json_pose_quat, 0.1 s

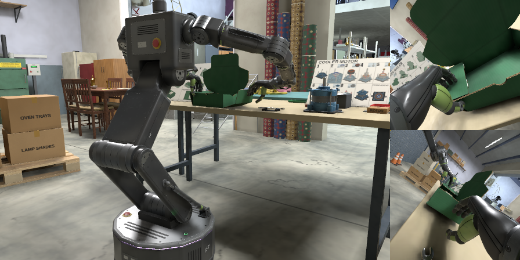R 430 -300 841, 15 57 -81, 19 79 58, 46, tips 15 16 124, 21 77 125, 4 77 125, -12 78 121, -27 79 109. L 449 72 863, 30 -1 -95, -95 8 -30, 53, tips 15 -13 124, 21 -80 125, 3 -82 123, -13 -77 121, -27 -78 110. Base. Camera -1125 -916 968, 83 53 -18, 54 -84 -1
{"right": {"position": [0.430, -0.300, 0.841], "rotation": [0.041, 0.113, 0.945, 0.304], "gripper": 0.046, "thumb": [0.015, 0.016, 0.124], "index": [0.021, 0.077, 0.125], "middle": [0.004, 0.077, 0.125], "ring": [-0.012, 0.078, 0.121], "little": [-0.027, 0.079, 0.109]}, "left": {"position": [0.449, 0.072, 0.863], "rotation": [0.108, -0.669, 0.727, -0.106], "gripper": 0.053, "thumb": [0.015, -0.013, 0.124], "index": [0.021, -0.080, 0.125], "middle": [0.003, -0.082, 0.123], "ring": [-0.013, -0.077, 0.121], "little": [-0.027, -0.078, 0.110]}, "base": [0.000, 0.000, 0.000]}

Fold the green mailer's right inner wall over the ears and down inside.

{"right": {"position": [0.436, -0.279, 0.850], "rotation": [0.041, 0.112, 0.944, 0.307], "index": [0.022, 0.077, 0.125], "middle": [0.003, 0.077, 0.125]}, "left": {"position": [0.446, 0.072, 0.845], "rotation": [0.084, -0.669, 0.733, -0.092], "gripper": 0.050, "thumb": [0.015, -0.015, 0.124], "index": [0.021, -0.079, 0.125], "middle": [0.004, -0.080, 0.125], "ring": [-0.013, -0.075, 0.122], "little": [-0.028, -0.078, 0.110]}}
